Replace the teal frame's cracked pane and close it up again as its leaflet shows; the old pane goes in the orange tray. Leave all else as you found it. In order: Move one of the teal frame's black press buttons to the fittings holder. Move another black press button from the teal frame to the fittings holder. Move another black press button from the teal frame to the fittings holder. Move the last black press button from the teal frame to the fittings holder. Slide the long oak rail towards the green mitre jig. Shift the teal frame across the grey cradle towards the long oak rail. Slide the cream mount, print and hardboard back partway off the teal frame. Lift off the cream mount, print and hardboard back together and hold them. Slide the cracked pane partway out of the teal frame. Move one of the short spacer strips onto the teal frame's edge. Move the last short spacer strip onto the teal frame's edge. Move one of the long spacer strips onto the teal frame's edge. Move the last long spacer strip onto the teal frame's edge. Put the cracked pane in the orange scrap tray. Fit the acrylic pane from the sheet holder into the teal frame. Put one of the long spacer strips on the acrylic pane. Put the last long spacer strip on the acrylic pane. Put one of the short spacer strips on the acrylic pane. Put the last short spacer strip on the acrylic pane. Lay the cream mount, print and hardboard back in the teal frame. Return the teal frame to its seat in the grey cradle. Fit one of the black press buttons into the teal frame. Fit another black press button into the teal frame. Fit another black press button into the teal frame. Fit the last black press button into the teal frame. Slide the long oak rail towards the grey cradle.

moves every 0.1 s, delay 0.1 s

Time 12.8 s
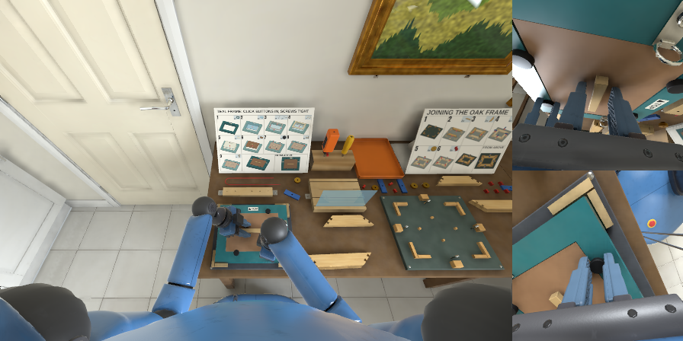C555 R512708303500600500466500406019e558654238 L492706324555583500499500600031e446654245 E500555

R500489500
R500484500
R500484511
R500491530
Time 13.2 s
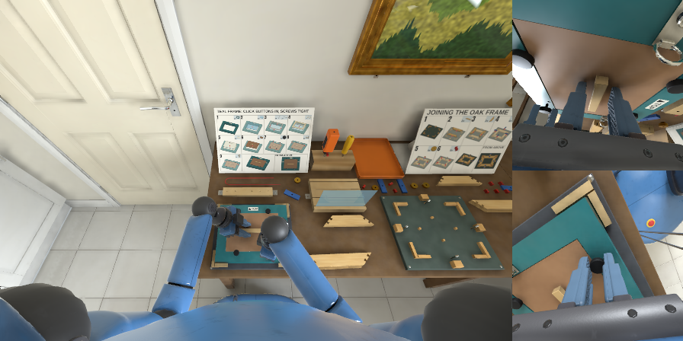C555 R512703303500600500466500406019e558654238 L492706324555583500499500600031e446654245 E500555

R500497544
R500499550
R500500552
R500500552
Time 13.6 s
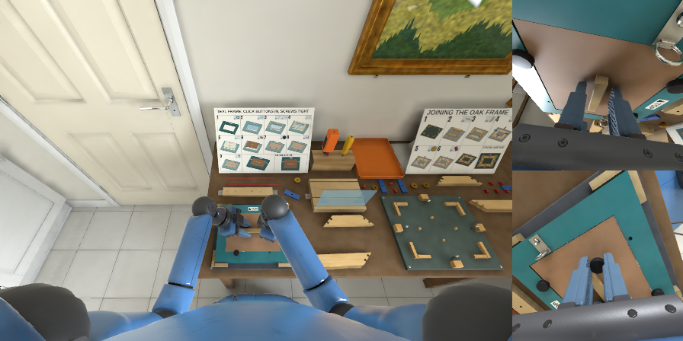C555 R512701320500600499466499406018e550654251 L492706324555583500499500600031e446654245 E500555

R500500551
R500500551
R501500551
R500499551
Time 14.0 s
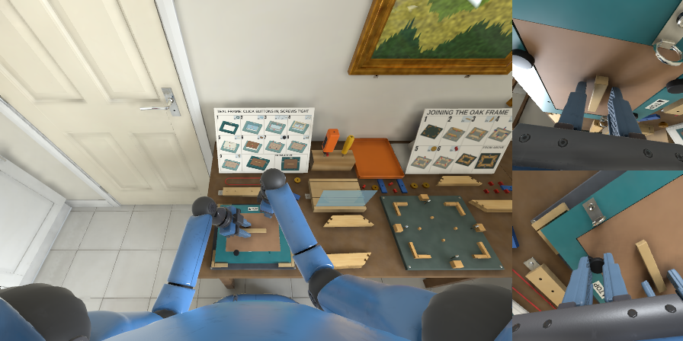C555 R512701345500600499466499406018e542648275 L492706324555583500499500600031e446654245 E500555

R500500551
R500500550
R500506540
R500516523
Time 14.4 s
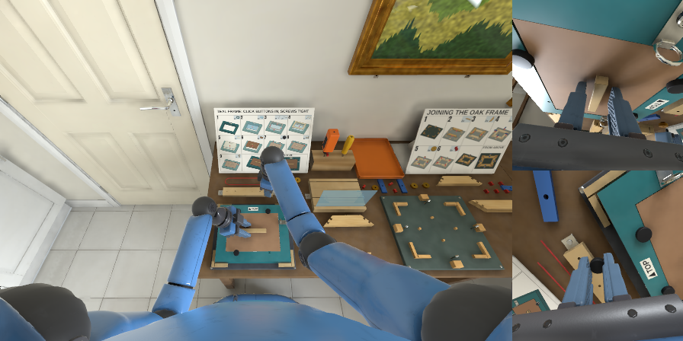C555 R512701365500600499466499406018e538640290 L492706324555583500499500600031e446654245 E500555

R500517509
R499509502
hold
hold
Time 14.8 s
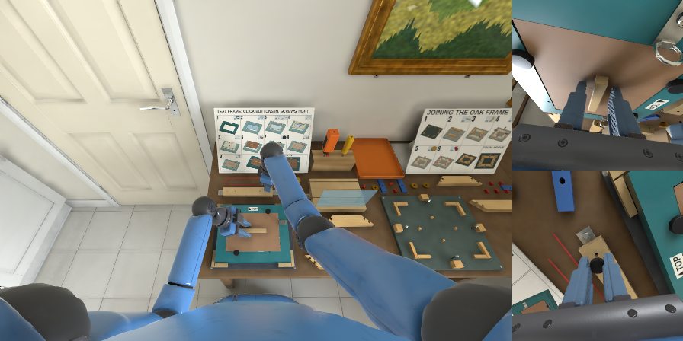C555 R512706371500600500466500406018e537636296 L492706323555583500499500600031e446654245 E500555

hold
hold
R500501501
R500502502
hold
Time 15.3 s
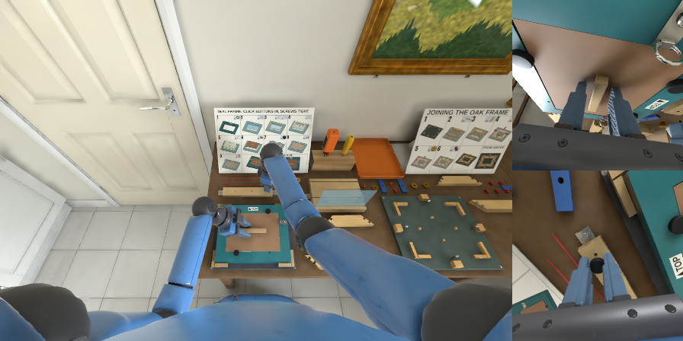C555 R512706371500600500466500406018e537636296 L492706324555583500499500600031e446654245 E500555

hold
hold
R502508501
R504516501
R503515501
